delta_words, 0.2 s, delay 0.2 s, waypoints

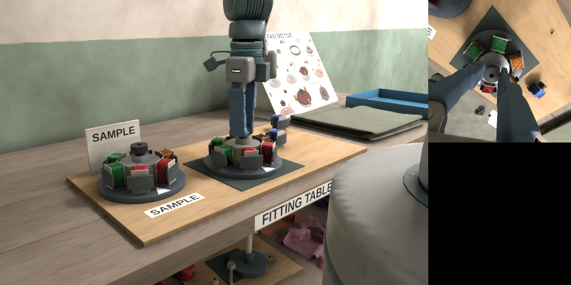R 61 204 734, -1 100 0, 38 0 93, 29. Camera 292, 0 31 95, 100 1 0

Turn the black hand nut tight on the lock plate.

R right 6 near 3 cw 27 tipright 1 close 9
